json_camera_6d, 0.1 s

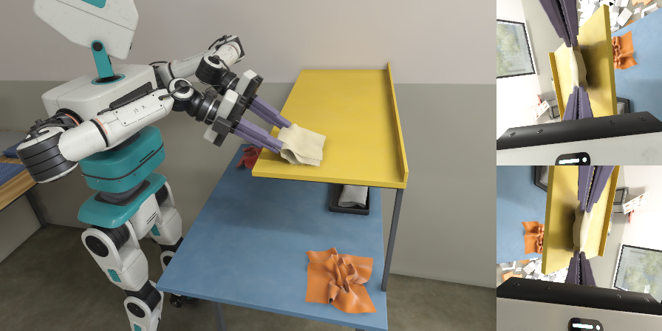R 68 -47 860, 88 45 17, 45 -67 -59, 2. L 99 -108 956, 80 59 -6, -45 68 58, 2. Base. Camera 841, -9 -85 -52
{"right": {"position": [0.068, -0.047, 0.860], "rotation": [0.154, -0.595, 0.789, 0.452, -0.668, -0.591], "gripper": 0.002}, "left": {"position": [0.099, -0.108, 0.956], "rotation": [-0.388, 0.442, -0.809, -0.449, 0.676, 0.584], "gripper": 0.002}, "base": [0.000, 0.000, 0.000]}

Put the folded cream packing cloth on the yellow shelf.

{"right": {"position": [0.059, -0.040, 0.868], "rotation": [0.154, -0.595, 0.789, 0.458, -0.664, -0.591], "gripper": 0.000}, "left": {"position": [0.090, -0.102, 0.964], "rotation": [-0.387, 0.442, -0.809, -0.454, 0.673, 0.584], "gripper": 0.000}, "base": [0.000, 0.000, 0.000]}
